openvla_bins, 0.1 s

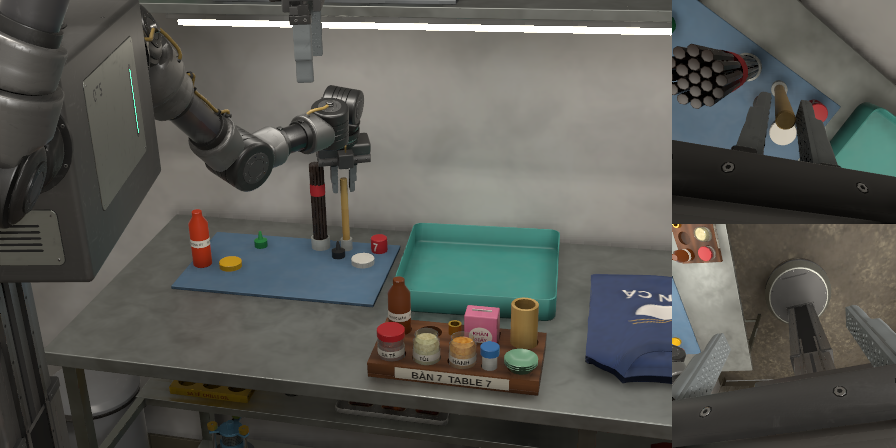R -33 -210 1274, 5 91 42, -8 42 -90, 110. L 16 -83 2169, 1 77 64, 99 -10 10, 25. Base. Camera 1004, -5 -90 -42

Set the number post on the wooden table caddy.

128 128 128 128 128 128 255 128 131 129 128 128 128 59 128 128 128
